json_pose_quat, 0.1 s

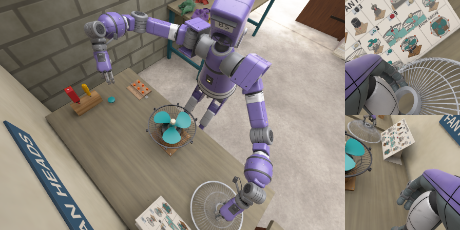R 523 -319 380, 0 0 -100, 52 85 0, 38, tips 15 21 124, 24 74 126, 6 74 125, -10 40 65. L 532 515 106, 0 0 -100, -100 6 0, 46, tips 15 -15 124, 24 -75 125, 6 -76 125, -10 -41 58. Base. Camera 760 291 1040, -41 -30 -86, -70 71 8
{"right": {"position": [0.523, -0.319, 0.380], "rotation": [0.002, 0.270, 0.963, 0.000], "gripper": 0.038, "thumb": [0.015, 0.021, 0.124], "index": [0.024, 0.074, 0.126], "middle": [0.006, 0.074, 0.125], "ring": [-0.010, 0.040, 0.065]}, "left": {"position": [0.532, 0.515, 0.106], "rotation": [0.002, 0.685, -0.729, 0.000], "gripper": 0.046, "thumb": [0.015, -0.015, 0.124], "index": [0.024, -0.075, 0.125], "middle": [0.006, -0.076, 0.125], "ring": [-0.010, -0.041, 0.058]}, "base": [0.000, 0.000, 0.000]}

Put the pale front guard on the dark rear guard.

{"right": {"thumb": [0.015, 0.020, 0.124], "index": [0.024, 0.074, 0.125], "ring": [-0.010, 0.040, 0.066]}, "left": {"position": [0.529, 0.504, 0.120], "rotation": [0.002, 0.669, -0.743, 0.000], "gripper": 0.031, "thumb": [0.016, -0.036, 0.121], "index": [0.023, -0.064, 0.123], "middle": [0.006, -0.065, 0.122], "ring": [-0.010, -0.042, 0.056]}}
